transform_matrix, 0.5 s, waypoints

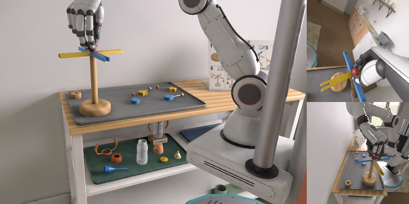R 611 267 280, 0 0 -100, -49 87 0, 23, tips 20 46 177, 34 91 179, 9 90 178, -14 57 94, -30 55 85. Camera -208 819 431, 62 -69 -36, -73 -68 4
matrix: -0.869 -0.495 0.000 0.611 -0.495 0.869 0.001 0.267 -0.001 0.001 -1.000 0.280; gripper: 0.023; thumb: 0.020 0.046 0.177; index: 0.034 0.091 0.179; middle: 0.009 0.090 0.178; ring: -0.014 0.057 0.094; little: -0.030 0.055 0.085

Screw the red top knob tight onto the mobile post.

matrix: -0.991 0.135 -0.007 0.609 0.135 0.991 0.006 0.267 0.008 0.005 -1.000 0.278; gripper: 0.007; thumb: 0.023 0.061 0.172; index: 0.033 0.082 0.176; middle: 0.009 0.083 0.175; ring: -0.014 0.057 0.086; little: -0.029 0.057 0.078
